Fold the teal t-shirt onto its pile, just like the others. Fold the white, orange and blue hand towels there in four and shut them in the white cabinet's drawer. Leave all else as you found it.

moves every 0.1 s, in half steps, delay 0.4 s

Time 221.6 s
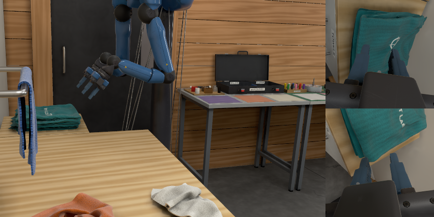C513 R382600778440577476428436473034e432579867 L398599737440577477428436473034e506573778

R500460500e500460500 L500460500e500460500
R500464500e500460500 L500464500e500460500
R500476500e501462504 L500474500e501460501
hold
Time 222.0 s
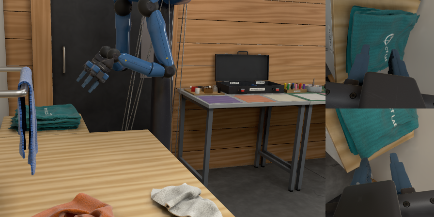C513 R382591778440577476429436473034e432570867 L398591736440576477429436473034e506564778

R501498501
hold
hold
hold
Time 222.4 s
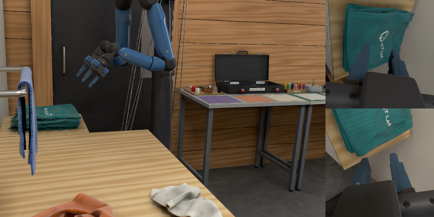C513 R382585778440577476428436473034e432563867 L398585736440577477428436473034e506557778

B499500500
B492502498
B480505494
B466508490
B454511488
B447513486
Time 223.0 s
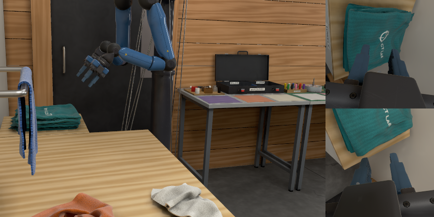C513 R382585778440577476428436473034e433563868 L398585737440577477428436473034e507557779

B444514485
B445513485
B451512486
L490502499501500499500 B461509489
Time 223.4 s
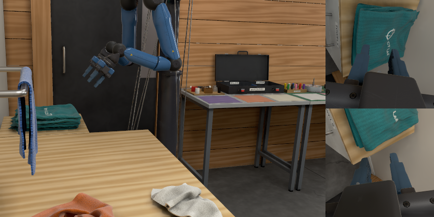C513 R393586783440577478427436474034e447563871 L408586741440577478427436475034e519557780

B474506492
B487503496
hold
hold
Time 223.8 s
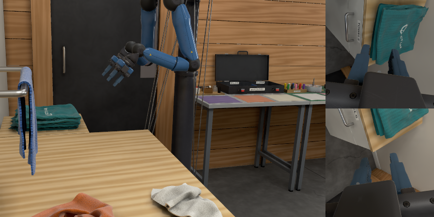C513 R421585793438576481427435478034e478563877 L434585749438576481427435478034e545557783

hold
L500500500
hold
hold
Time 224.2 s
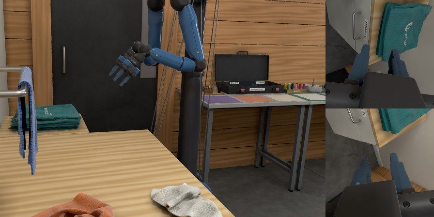C513 R425585794438576482427435479034e482563878 L437585751438577482426436479034e548557783

R503498500
hold
hold
R494500500
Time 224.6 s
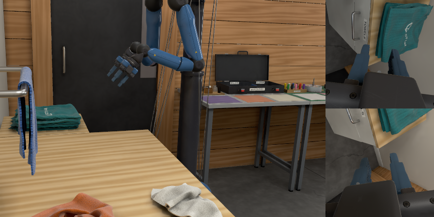C513 R424585794438577482426436479034e482563878 L437585751438577482426436479034e548557783

R487496502500502497500 L497500497497508497500
R476490505500506494500 L496500496493516496500
R462486508498508490500 L493500493489522492500
R448482508498510487500 L489500492486528489500
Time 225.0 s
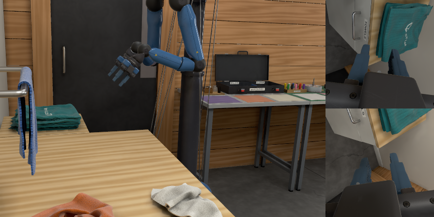C513 R424585794438577482426436479034e482563878 L437585751438577482426436479034e548557783

R442482508498512487500 L486500489486532489500
R441482507498512487500 L486502489486532489500
R442480508500510486500 L487502490484532488500
R444480509500510486500 L490500490484532488500
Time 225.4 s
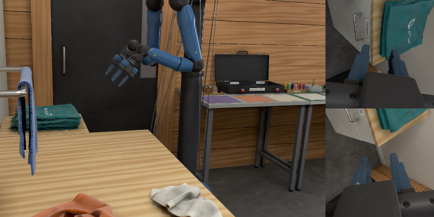C513 R417583795442580484422440483034e480563872 L436585750440579485421439493034e543559783

R444480509498512487500 L490500490486532489500
R444480509500512489500 L489500489484532490500
R445480508500512489500 L489500489483532489500
R445480508498512487500 L489500489484532488500
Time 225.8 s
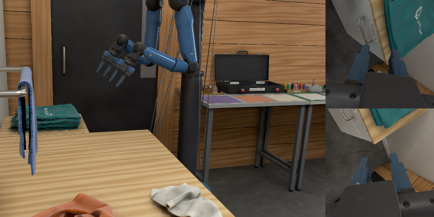C513 R404579797450586488415449490034e473562863 L432586747444582491418447521034e535561781

R444480509500512486500 L489500489486532489500
R444480509500510486500 L489500489486532489500
R445480508498510487500 L489500489484532488500
R445480508498512487500 L490500487484532488500
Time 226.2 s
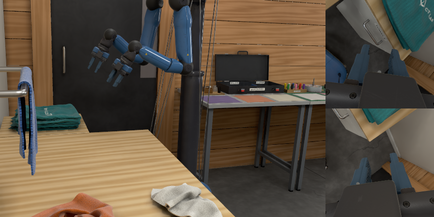C513 R392575799458590492410457499034e462559855 L430586745450586494422458547034e527563779

R444480509498512487500 L491500489486532489500
R442480508498512487500 L489500489486532489500
R444480507498512487500 L489500489483532489500
R445480508498510487500 L489500489483532489500
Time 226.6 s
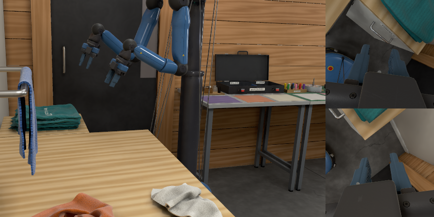C513 R380571800466594494406466506034e453555850 L428586743455589495432469567034e522563776

R445480508498510487500 L490500487486532489500
R445478508500512489500 L490500487486532489500
R445478508501512487500 L490500487486532489500
R446480507498510487500 L489500489486530489500
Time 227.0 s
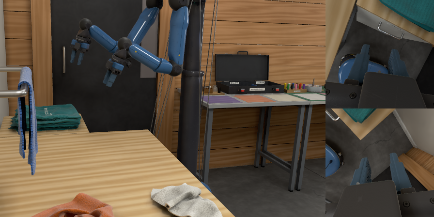C513 R366566802477597496404477516034e436545845 L425586740463593494452486586034e513563772

R458484506498508490500 L490500490487524490500
R470488505498506493500 L494498492491518494500
R483492503 L499498496494510497500
hold
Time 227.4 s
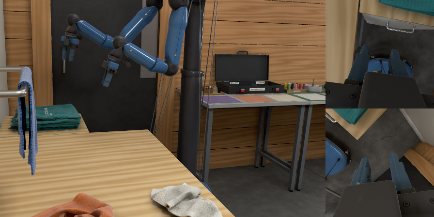C513 R354562804486599497404488524034e423534842 L423586737469595492474499597034e507563770

R503498500
hold
hold
hold
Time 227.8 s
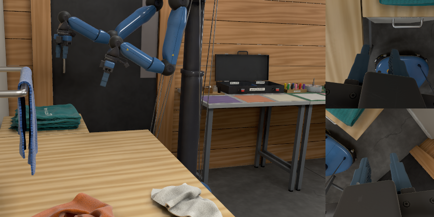C513 R348560805491600497404492528034e419529842 L421586735472596490485506599034e505562769

B496499500
B485496500
B470492500
B457488500
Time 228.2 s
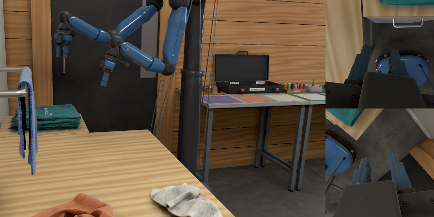C513 R348560805491599496404492528034e419530842 L421586735472596490485506599034e505562769

B450485499
B448485499
B452486499
B462489500
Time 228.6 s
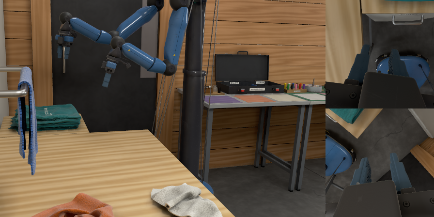C513 R351561807491600497404493528034e425530846 L425588738473596490485506599034e511562773

B477493500
B492498500
hold
hold
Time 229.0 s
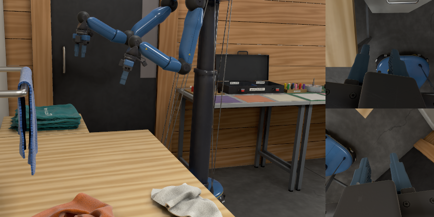C513 R374559823490599496404492528034e444530860 L447585754472595489486507599034e530562787

hold
hold
hold
hold
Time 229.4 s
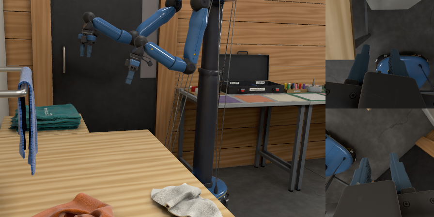C513 R377560826491599496404492528034e449530863 L450586756472596490486506599034e535562790

hold
hold
hold
R507506507499506501526 L490508502496508501500
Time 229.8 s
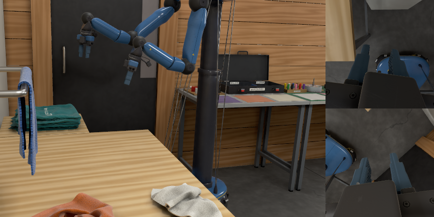C513 R378559826490599496404492528034e449530863 L451586757472595490486506599034e535562790

R520510519496512501500 L485512504489516503500
R532516531496518501500 L478518509483522503500
R537520533494522503500 L469524509480526503500
R537524533494524503500 L465526508479530505500
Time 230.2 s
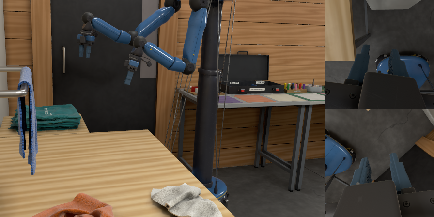C513 R377560826490599496404492528034e450531864 L450587756472595490486507599034e535562790

R534526533494524503500 L463528506479530505500
R534526533494524503500 L463528506479530505500
R537524533493522502500 L465526508479530505500
R537522533493522502500 L468526508479528505500
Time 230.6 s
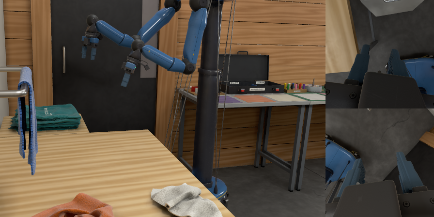C513 R383563831488599494409491540060e455538868 L445591758468593484501518598034e535562791

R537524536494524503500 L466526509480530506500
R537524536496524501500 L465526508479530507500
R537524533496524501500 L463526509477530506500
R536524532494524503500 L463526509479530505500
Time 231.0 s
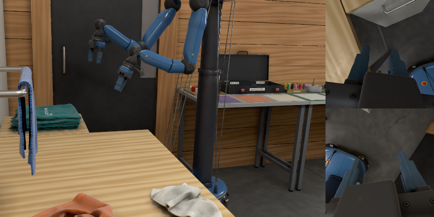C513 R392570840484598492419492558060e467549876 L436598759460589476525536590034e535563792

R534524533494522503500 L463526509479530505500
R536524535493522502500 L465526510479528505500
R537524536493524502500 L466526509479528505500
R536524535494524503500 L466524509479530505500
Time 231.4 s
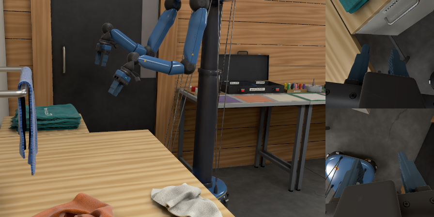C513 R400574847481598491430493571060e475554881 L429603761452583473541549577034e535562793

R536524535494524503500 L465524510479530505500
R536524535494524503500 L465526510479530505500
R536524532496522501500 L465526510482530505500
R529520528496518501500 L472522509485524504500
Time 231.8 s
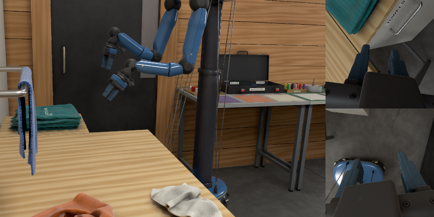C513 R407580854477597489444496583060e487559887 L421610763443577471555562557034e533562793

R522514521496514501500 L480514506489516503500
R511506511499508501500 L490508504493510502500
hold
R501500499
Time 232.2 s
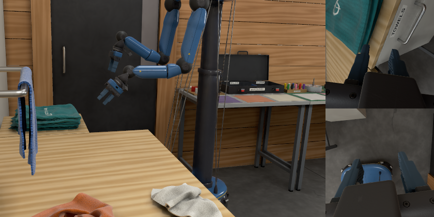C513 R416586863473596490462499592060e502563894 L412616765433570475563571530034e529561792

hold
R500500500
hold
hold
